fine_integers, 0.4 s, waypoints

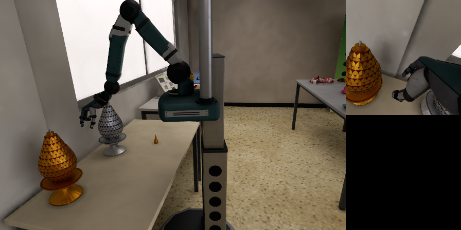R 537 66 311, 17 34 -92, 93 -37 3, 31, tips 15 15 124, 15 78 126, 6 43 74. Base. Camera -9 1052 677, 10 -94 -31, -99 -8 -6
53681,6636,31140,-24002,-16403,-4990,3069,1503,1509,12437,1486,7842,12576,587,4314,7401,0,0,0

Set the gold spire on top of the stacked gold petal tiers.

46318,-3748,23450,-26123,-13539,-5266,3081,1513,1482,12437,1482,7860,12577,583,4316,7414,-3,0,-2
